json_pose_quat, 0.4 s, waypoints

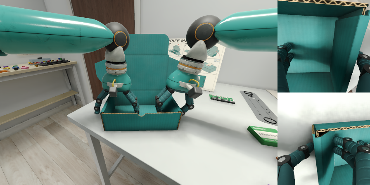R 464 -122 34, 1 19 -98, 2 98 19, 36, tips 0 -27 145, 12 26 146, -12 26 145. L 500 57 22, 1 7 -100, 4 100 7, 126, tips 0 73 145, 12 -72 146, -12 -72 146. Base. Head -3 27. Camera 198 -4 251, 89 -5 -45, -5 -100 0
{"right": {"position": [0.464, -0.122, 0.034], "rotation": [0.004, 0.012, 0.995, 0.098], "gripper": 0.036, "thumb": [0.000, -0.027, 0.145], "index": [0.012, 0.026, 0.146], "middle": [-0.012, 0.026, 0.145]}, "left": {"position": [0.500, 0.057, 0.022], "rotation": [0.002, 0.018, 0.999, 0.037], "gripper": 0.126, "thumb": [0.000, 0.073, 0.145], "index": [0.012, -0.072, 0.146], "middle": [-0.012, -0.072, 0.146]}, "base": [0.000, 0.000, 0.000], "head": [-0.052, 0.471]}

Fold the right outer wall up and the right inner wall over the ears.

{"right": {"position": [0.465, -0.126, 0.031], "rotation": [0.005, 0.013, 0.993, 0.117], "gripper": 0.014, "thumb": [0.000, -0.018, 0.143], "index": [0.012, 0.018, 0.145], "middle": [-0.012, 0.017, 0.145]}, "left": {"position": [0.498, 0.059, 0.008], "rotation": [0.000, 0.015, 0.997, 0.071], "gripper": 0.124, "thumb": [0.000, 0.073, 0.146], "index": [0.012, -0.067, 0.149], "middle": [-0.012, -0.069, 0.147]}}
